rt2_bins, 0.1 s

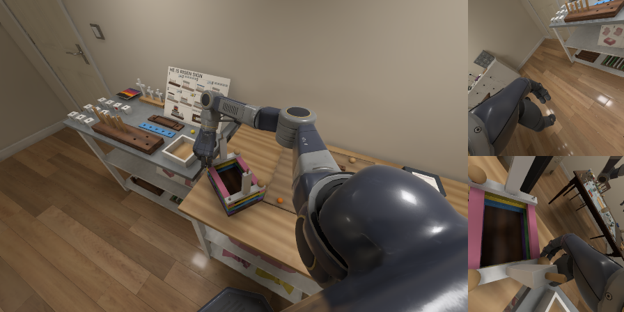R 557 -235 121, 19 -2 -98, -68 71 -15, 22, tips 15 28 124, 24 65 125, 6 66 125, -9 40 63, -21 39 57. L 386 411 250, 0 0 -100, -99 -17 0, 32, tips 15 -23 124, 23 -70 125, 7 -70 125, -10 -40 66, -22 -39 59. Base. Head -34 46. Camera 100 -44 651, 57 -39 -72, -56 -83 0

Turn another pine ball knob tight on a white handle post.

0 128 128 128 130 129 87 235 128 128 128 128 128 128 128 128 128 128 128 128 128 127 128 128 128 128 128 128 128 169 128 128 128 128 128 128 128 128 128 128 128 128 128 128 128 128 128 128 128 128
